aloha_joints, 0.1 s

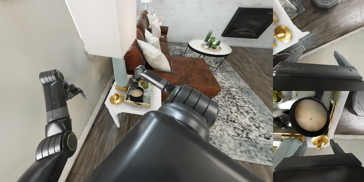R joints 7 48 100 60 -84 -30, 486 -416 775, 29 24 -93, -64 77 -1, 80. L joints 58 -20 60 -5 -115 26, 598 -47 871, 0 0 -100, 0 100 0, 110. Torso joints 646. Camera 107 -62 1354, 43 -49 -76, -75 -66 0
[1.020, -0.343, 1.042, -0.087, -2.015, 0.461, 1.00, 0.121, 0.839, 1.747, 1.050, -1.461, -0.521, 0.72, 0.646]

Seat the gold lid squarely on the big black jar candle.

[1.019, -0.343, 1.045, -0.087, -2.017, 0.461, 1.00, 0.255, 0.684, 1.683, 0.899, -1.579, -0.525, 0.72, 0.646]
